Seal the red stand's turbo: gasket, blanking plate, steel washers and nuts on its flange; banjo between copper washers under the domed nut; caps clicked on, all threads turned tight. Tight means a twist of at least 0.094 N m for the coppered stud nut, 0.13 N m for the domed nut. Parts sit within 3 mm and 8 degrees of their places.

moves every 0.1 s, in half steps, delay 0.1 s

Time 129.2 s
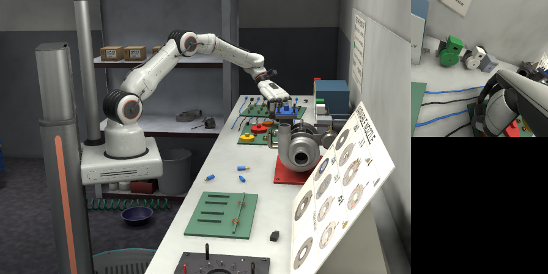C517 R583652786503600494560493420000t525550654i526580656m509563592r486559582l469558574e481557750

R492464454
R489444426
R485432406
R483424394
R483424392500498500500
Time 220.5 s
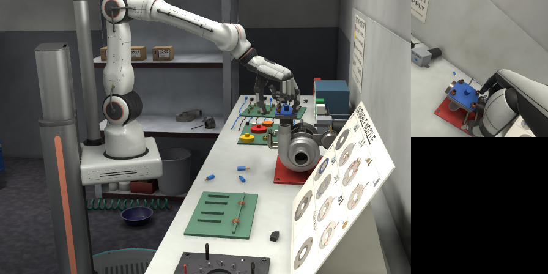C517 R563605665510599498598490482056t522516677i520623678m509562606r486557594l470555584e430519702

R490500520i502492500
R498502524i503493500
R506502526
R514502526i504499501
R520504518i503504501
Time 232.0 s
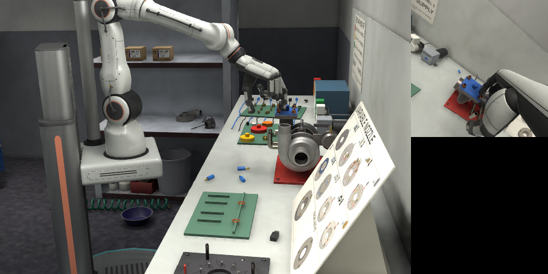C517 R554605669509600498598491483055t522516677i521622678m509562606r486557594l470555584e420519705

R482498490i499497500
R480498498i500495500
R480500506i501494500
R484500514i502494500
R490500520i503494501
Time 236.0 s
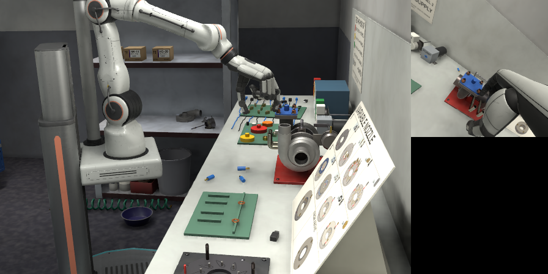C517 R549605670510599497598490480050t522516677i519613677m509562605r486557594l470555584e415520707

R520502514i503502501
R522500502i501505501
R520500496i500508501
R512500494i499508500
Ri498509500
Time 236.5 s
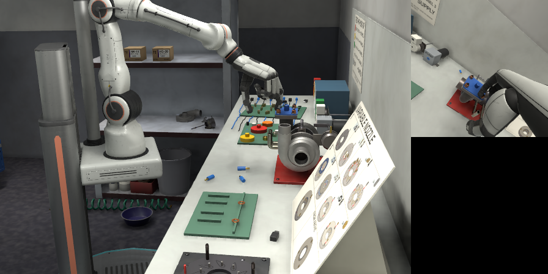C517 R553605673509600498598491482049t522516677i524611678m509562606r486557594l470555584e418519706

Ri497507500
hold
hold
R502496490i498500499
R506496484i498499499
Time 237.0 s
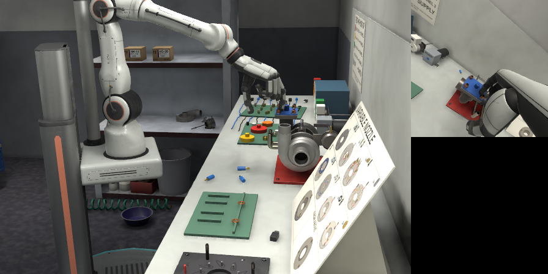C517 R554605673509600498598491483054t522516677i522621678m509562605r486557594l470555584e419519706

R502498480i498497499
R494500478i499496500
R488500484i500496500
R484500490i501495501
R480500496
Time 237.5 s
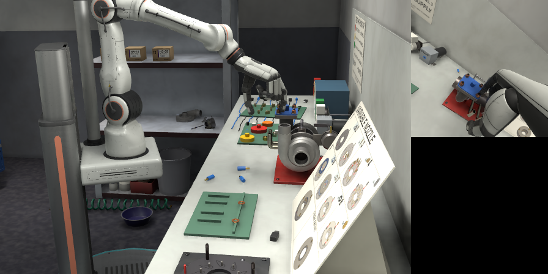C517 R553605668510600498598490482055t522516677i520621677m509562606r486557594l470555584e420519706

R478500504i501493501
R482498514i502494500
R488500520i502494500
R498498522
R506498524i503498500
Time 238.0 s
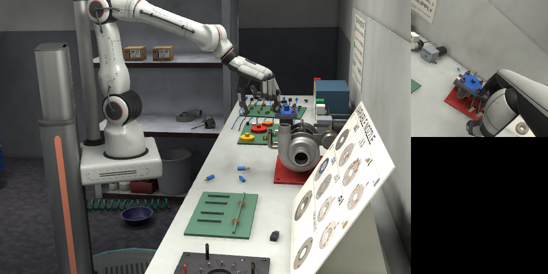C517 R549605669510599497598490481052t522516677i519615678m509562605r486557594l470555584e415519707

R512500522
R518500514i502503500
R520500504i501506501
R520500496i500508501
R516500488i499509500
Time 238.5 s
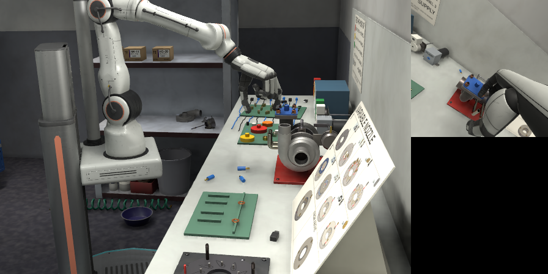C517 R552605673509600498598490482050t522516677i524611678m509562606r486557594l470555584e418519706

R512500480i498509500
R504498476i497508500
R496498474i497505500
R488498482i498500499
R484498490i499498499
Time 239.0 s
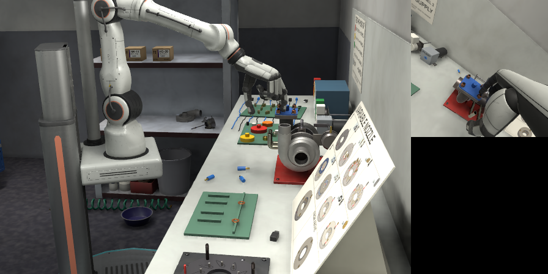C517 R554605669509600498598490483055t522516677i522623678m509562606r486557594l470555584e420519705

R480500496i499496500
R480500504i500495500
R484500512i501493500
R488500518i502493500
R496502522i503494501
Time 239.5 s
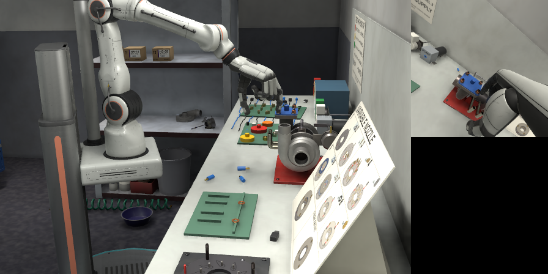C517 R550605668510599498598490482054t522516677i519621677m509562606r486557594l470555584e416519707

R502504524
R510504526i505496501
R518506526i505496501
R522506524i506497501
R524506520
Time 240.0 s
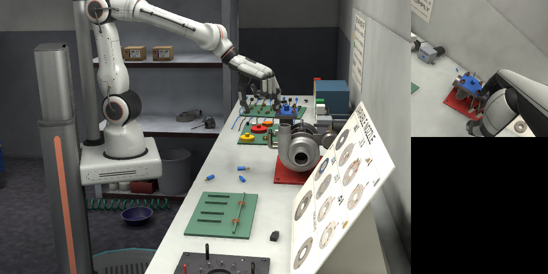C517 R550604669511599496597489478051t522516677i519614678m509562605r486557594l470555584e415519707

R524508516i506504501
R520508510i507508501
R518508504i507512501
R518506498i507516502
R514502496i506517501
